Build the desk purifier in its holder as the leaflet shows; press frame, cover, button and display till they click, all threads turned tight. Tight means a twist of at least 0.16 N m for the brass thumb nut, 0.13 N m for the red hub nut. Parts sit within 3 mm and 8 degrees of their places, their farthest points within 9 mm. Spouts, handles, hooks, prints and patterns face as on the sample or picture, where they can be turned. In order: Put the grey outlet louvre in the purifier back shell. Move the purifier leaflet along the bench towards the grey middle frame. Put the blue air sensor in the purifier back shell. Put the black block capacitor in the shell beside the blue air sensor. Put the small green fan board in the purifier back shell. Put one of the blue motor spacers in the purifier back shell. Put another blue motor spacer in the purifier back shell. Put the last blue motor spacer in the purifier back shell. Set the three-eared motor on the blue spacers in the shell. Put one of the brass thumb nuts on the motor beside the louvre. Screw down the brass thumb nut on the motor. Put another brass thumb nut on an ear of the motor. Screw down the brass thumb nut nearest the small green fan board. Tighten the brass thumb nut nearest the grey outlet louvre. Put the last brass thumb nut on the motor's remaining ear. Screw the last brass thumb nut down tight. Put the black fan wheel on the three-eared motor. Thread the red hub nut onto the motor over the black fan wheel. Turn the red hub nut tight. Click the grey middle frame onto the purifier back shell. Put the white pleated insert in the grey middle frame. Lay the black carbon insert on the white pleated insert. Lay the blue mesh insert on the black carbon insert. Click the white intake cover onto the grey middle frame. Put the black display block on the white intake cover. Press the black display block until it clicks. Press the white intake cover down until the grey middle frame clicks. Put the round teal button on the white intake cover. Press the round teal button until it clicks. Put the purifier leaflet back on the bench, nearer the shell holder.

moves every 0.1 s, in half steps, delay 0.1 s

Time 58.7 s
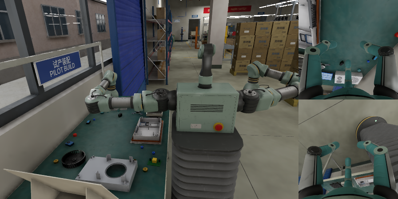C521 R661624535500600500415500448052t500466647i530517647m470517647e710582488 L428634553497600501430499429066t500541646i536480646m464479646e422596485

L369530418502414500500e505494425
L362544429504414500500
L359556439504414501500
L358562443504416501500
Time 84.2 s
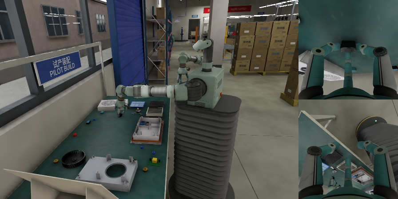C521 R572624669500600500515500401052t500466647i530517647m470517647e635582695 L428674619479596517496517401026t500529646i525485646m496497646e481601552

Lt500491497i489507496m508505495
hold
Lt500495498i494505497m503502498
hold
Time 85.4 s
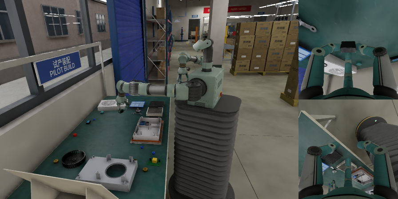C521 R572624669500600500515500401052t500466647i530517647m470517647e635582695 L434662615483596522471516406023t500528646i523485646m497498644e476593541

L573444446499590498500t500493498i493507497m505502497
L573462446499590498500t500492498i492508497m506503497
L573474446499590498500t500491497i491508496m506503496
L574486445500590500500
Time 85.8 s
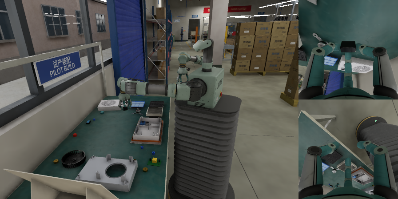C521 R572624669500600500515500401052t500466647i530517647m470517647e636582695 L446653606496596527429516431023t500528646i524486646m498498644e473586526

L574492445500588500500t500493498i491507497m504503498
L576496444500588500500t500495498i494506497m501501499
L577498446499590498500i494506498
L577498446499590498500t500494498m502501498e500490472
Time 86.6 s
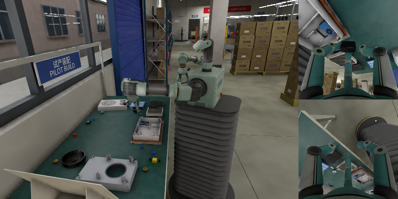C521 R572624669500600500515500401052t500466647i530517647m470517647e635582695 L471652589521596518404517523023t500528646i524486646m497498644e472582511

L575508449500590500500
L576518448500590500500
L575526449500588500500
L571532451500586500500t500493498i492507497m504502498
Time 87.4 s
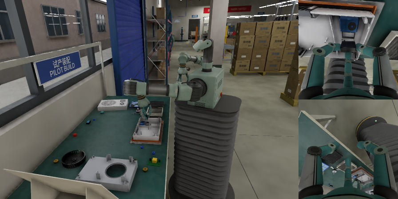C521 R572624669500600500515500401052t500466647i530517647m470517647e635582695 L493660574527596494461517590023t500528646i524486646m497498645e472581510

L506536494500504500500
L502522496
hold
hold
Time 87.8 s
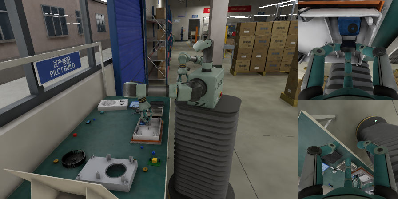C521 R572624669500600500515500401052t500466647i530517647m470517647e635582695 L494666573527596493464517592023t500528646i524486646m497498645e471585512

hold
L501498497
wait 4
L500498500
hold
hold
hold
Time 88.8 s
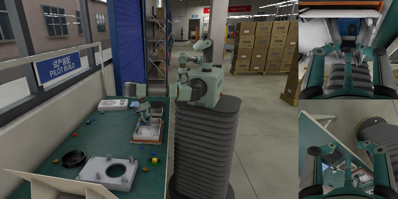C521 R572624669500600500515500401052t500466647i530517647m470517647e635582695 L493666574527596493464517592023t500528646i524486646m497498645e471585512

L501498497i492508496m503502498
hold
hold
L501500497499502505500
L501504497497506511500
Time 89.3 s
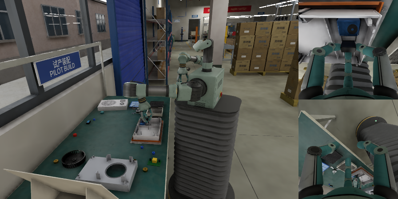C521 R572624669500600500515500401052t500466647i530517647m470517647e635582695 L493666574527596493464517592023t500528646i524486646m497498645e471585512

L502508499496510516500
L502512499496510516500
L502512499496508516500
L501512497497506511500
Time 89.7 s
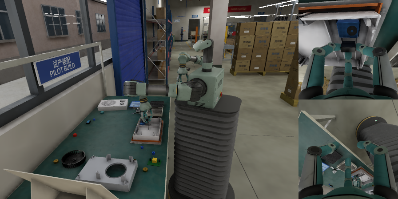C521 R572624669500600500515500401052t500466647i530517647m470517647e635582695 L493668574519598489467516593023t500528646i524486646m497498645e472584515

L501512497498504508500
L501514497
L501514497
L501510497
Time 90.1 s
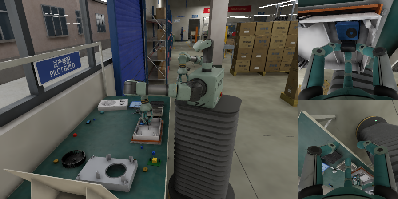C521 R572624669500600500515500401052t500466647i530517647m470517647e635582695 L493671574514598488468516593023t500528646i523486646m497499645e472584517

hold
Lt500491497i493508497
Li494508497m502501499
Li493509497m503502498
L501500497i492509496m504502497
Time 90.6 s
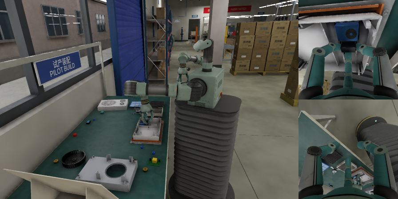C521 R573624669500600500515500401052t500466647i530517647m470517647e635582695 L493672574514598488468516593023t500528646i523486646m497499645e472585518

Lt500493498i494506498m503502499
Lt500498500i498502500m501500500
Lt500501500i501500500m499500500
Lt500503500i502499500m498499500
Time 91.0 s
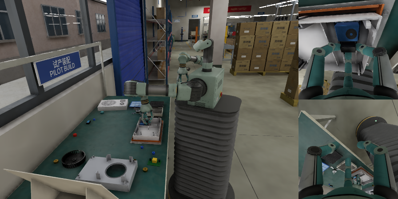C521 R572624669500600500515500401052t500466647i530517647m470517647e635582695 L493672574514598488468516593024t500528646i524485647m497498645e472585518

Lt500504500i503499499m497498500
Lt500505500i504498499m495497500
Lt500508500i505498500m486492501
Lt500509501i502499501m480489502
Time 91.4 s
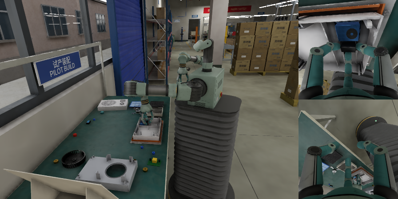C521 R572624669500600500515500401052t500466647i530517647m470517647e635582695 L493672573514598488468516593031t500531646i527484646m493496645e472585517

Lt500509501i499501501m483490502
Lt500508501
Lt500508501i498502500
hold
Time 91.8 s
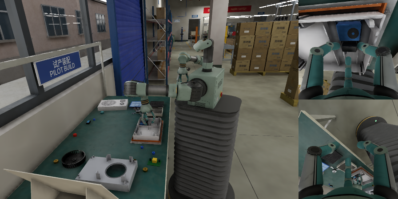C521 R572624668500600500515500401052t500466647i530517647m470517647e635582695 L493672573514598488468516593048t500534646i527484647m475486647e472585517

Lt500508501m499499500
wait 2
L500480504t500508501
L499462503t500500501i496502500m503502500
L498444489500496500500t500493501
L497438467500488500500t500497499i497501499m503502499
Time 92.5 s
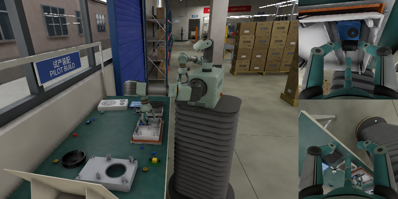C521 R572624669500600500515500401052t500466647i530517647m470517647e635582695 L493670573514598488468516594050t500539647i526485647m474485647e472584517

L495450424501472502500t500493498i492504497m509505497
L490468388502456503500t500495500i499500500m501501500
L488482356503444505500t500496501i501500501e521494335
L485490344504440507500t500497501e537500318
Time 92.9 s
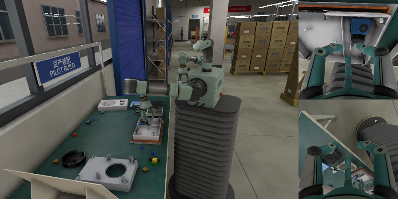C521 R573624669500600500514500401052t500466647i530517647m470517647e635582695 L492662565514599491457515589035t500530646i520488645m480489645e472579505

L485490340502438508500t500498499i498501499m502501499
L488492340502438508500t500498500i501500500m499499500
L492490340500436507500t500499500
L498492339500436507500
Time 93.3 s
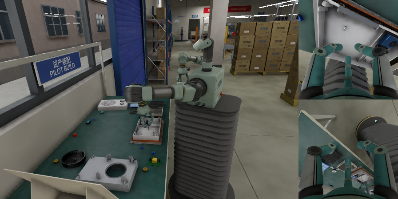C521 R572624668500600500515500401052t500466647i530517647m470517647e636581695 L489660539512599497428511569035t500527646i521488646m479488646e480580474

L511492341500436507500
L523496341498436508500
L534498344498436508500
L539498345497438506500e674586382
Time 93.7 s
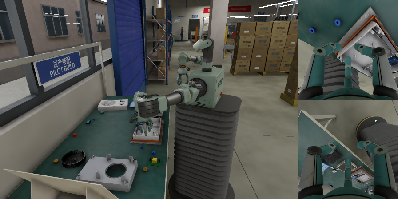C521 R572624668500600500515500401052t500466647i530517647m470517647e636581695 L490659513508600502408507539037t500527647i523487646m477487646e500587445

L543498347497438506500
L546498348494438506500
L545498351494438506500
L543500359492440507500e664538464
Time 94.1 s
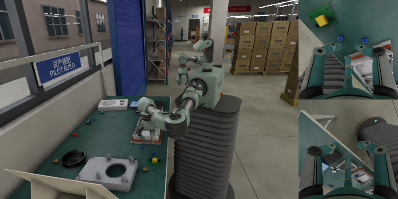C521 R572624668500600500515500401052t500466647i530517647m470517647e635582695 L496659489504600503400503504037t500527647i523487646m477487646e530601427

L533512390493454504500e622524479
L521524430495470503500e577520492
L509532464
L504532486
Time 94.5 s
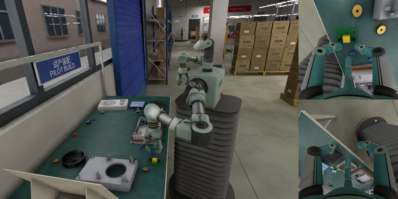C521 R573624668500600500515500401052t500466647i530517647m470517647e635582695 L502661469500600501403501476037t500527647i523487646m477487646e553606422

L502522496
L502512499
hold
hold
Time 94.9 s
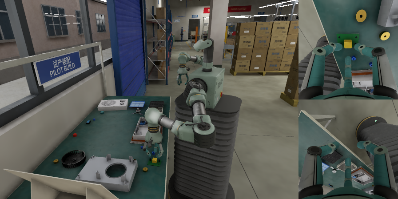C521 R572624668500600500515500401052t500466647i530517647m470517647e635582695 L502666467500600500403500474037t500527647i523487646m477487646e555608422

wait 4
L503498501
hold
hold
hold
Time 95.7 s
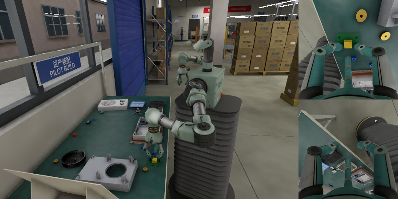C521 R572624668500600500515500401052t500466647i530517647m470517647e635582695 L502666468500600500403500474037t500527647i523487646m477487646e555608422

L502516499
L501534497
L501550497
L503550498e503522505
L503536498
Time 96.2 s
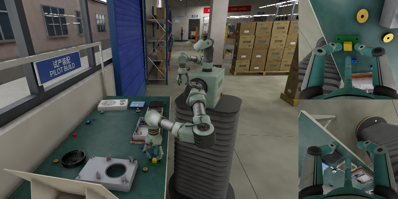C521 R572624668500600500515500401052t500466647i530517647m470517647e635582695 L502669467500600500403500474037t500527647i523487646m477487646e555609422

hold
L502506499
Lt500496500i497501500m503502500
Lt500489500i491505500m509505500
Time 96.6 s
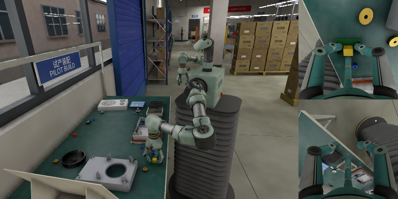C521 R572624668500600500515500401052t500466647i530517647m470517647e635581695 L502675467500600500403500474037t500527647i523487646m477487646e556611423

Lt500496499i496502499m505503499
Lt500499500i500500501m502501500
Lt500498499i498502499m501501500
Lt500491498i492505497m507504497
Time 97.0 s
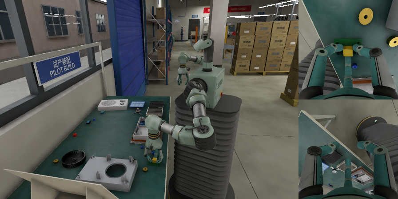C521 R572624668500600500515500401052t500466647i530517647m470517647e635581695 L502675467500600500403500474028t500522647i520488647m482490646e556611423

Lt500487495i485509493m514508493
Lt500485494i482511491m516509491
Lt500490496i488509494m510506495
hold
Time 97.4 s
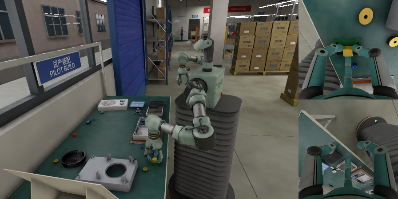C521 R572624668500600500515500401052t500466647i530517647m470517647e635581695 L502675467500600500403500474023t500519647i518488647m484491646e556611423

hold
L500478504
L496460514
L486442543500498500500
L476436574
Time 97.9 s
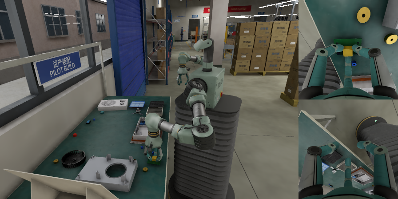C521 R572624668500600500515500401052t500466647i530517647m470517647e635581695 L501672468500600500403500474023t500519647i518488647m484491646e555610423

L463432607500496500500
L456430627500496500500
L454430638500494500500
L453430641500494500500t500490495i488510493m510505495
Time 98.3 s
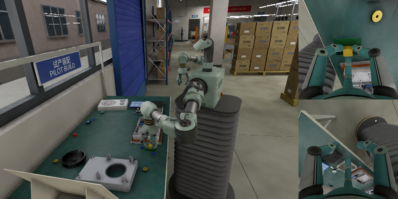C521 R572624668500600500515500401052t500466647i530517647m470517647e635581695 L496663483500600500404500472023t500519647i518488647m484491646e537605425

L453430641502494499500t500488494i486511492m512506494
L457432644502494499500t500487494i485512491m514507493e340394607
L467442649502494499500i484512491m514508493e355402624
L484460655502494499500t500487494e367420638
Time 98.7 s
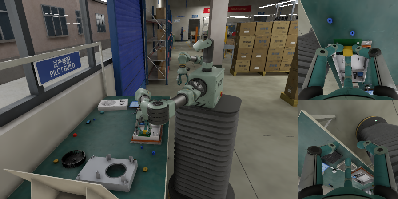C521 R572624668500600500515500401052t500466647i530517647m470517647e635581695 L487650508500600499405500469023t500519646i518489646m485491645e508589439

L511486658t500488495i485511492m512507494e380436651
L534510656503494501500t500487494i484512491m513508493e393460658
L552528653
L560536650503494501500
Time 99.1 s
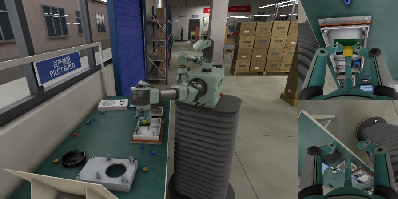C521 R572624668500600500515500401052t500466647i530517647m470517647e635582695 L488649534500600499406500466023t500519646i518489646m485491646e487577462

L564540648
L563540646502494499500
L560540641
L554540628502494499500e479534665
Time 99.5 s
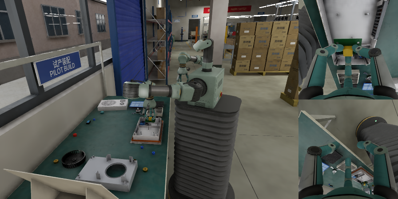C521 R572624669500600500515500401052t500466647i530517647m470517647e635582695 L497654556500600499407500464023t500519646i518489646m485491646e474578492

L540544592
L526544552
L510542517
L503534501t500488495i487511492m511506495
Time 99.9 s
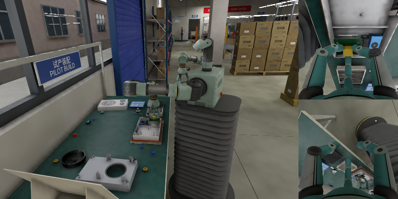C521 R573624669500600500515500401052t500466647i530517647m470517647e636581695 L504663574500600500408500462023t500519646i518489646m485491646e471584514

L500522496t500490496i489510494m509504496
L501510497
hold
hold
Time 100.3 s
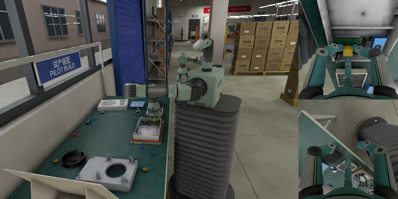C521 R572624669500600500515500401052t500466647i530517647m470517647e635581695 L504666574501600500408500462023t500520647i519489647m485491646e471588515

hold
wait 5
L500498496
Lm508505496
hold
